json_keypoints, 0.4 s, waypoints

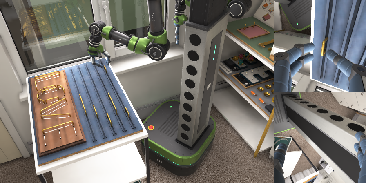R 66 -145 910, -65 27 -71, -76 -20 62, 126, tips 0 -75 146, 12 74 147, -12 74 147. L 363 301 854, -15 -27 -95, 49 82 -31, 22, tips 0 20 146, 12 -19 147, -12 -20 147. Base. Camera -614 1145 1754, 49 -56 -67, -78 -62 -5
{"right": {"points": [143.3, -177.9, 996.0, 121.5, -130.8, 865.4, 10.1, -159.6, 955.5], "thumb": [0.0, -74.9, 145.6], "index": [11.5, 73.6, 146.7], "middle": [-11.5, 73.6, 146.7]}, "left": {"points": [380.9, 332.9, 967.9, 373.0, 318.2, 847.2, 352.4, 283.6, 860.2], "thumb": [0.0, 20.0, 145.6], "index": [11.5, -19.2, 146.5], "middle": [-11.5, -19.5, 146.8]}, "base": [0.0, 0.0, 0.000]}

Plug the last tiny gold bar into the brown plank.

{"right": {"points": [143.4, -177.9, 996.0, 121.6, -130.5, 865.5, 10.1, -160.0, 955.3]}, "left": {"points": [381.2, 333.1, 955.1, 370.9, 314.3, 836.0, 355.2, 288.0, 845.8], "thumb": [0.0, 15.0, 145.5], "index": [11.5, -14.2, 146.5], "middle": [-11.5, -14.5, 146.8]}, "base": [0.0, -0.1, 0.000]}
